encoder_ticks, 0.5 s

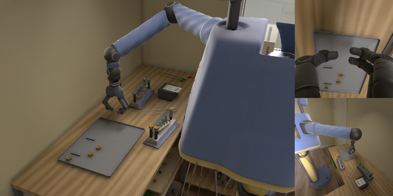R joints 91 50 -116 106 -66 -7 -37, 692 -344 122, 0 -1 -100, -100 -3 0, 28, tips 0 -26 159, 15 24 160, -15 24 160. Torso joints 845. Base. Camera -69 1045 1127, 32 -80 -50, -93 -38 1
3086,2622,728,3257,1298,1972,1623,28,0,-26,159,15,24,160,-15,24,160,845,0,0,2048

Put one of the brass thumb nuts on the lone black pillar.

3045,2471,761,3252,1290,1950,1765,28,0,-26,159,15,24,160,-15,24,160,848,0,0,2048
